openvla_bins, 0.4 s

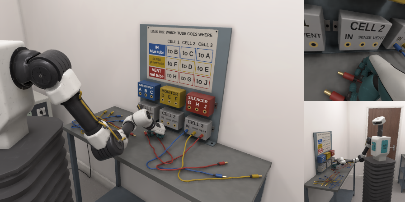R 20 199 1277, -14 72 68, 94 -11 32, 10, tips 18 30 106, 18 65 107, 6 44 74, -10 40 66, -21 39 59. Base. Camera 636, 1 -93 -36

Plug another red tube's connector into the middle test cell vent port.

128 128 128 128 128 128 4 128 130 128 128 123 128 128 128 128 128 128 128 128 128 128 128 128 128
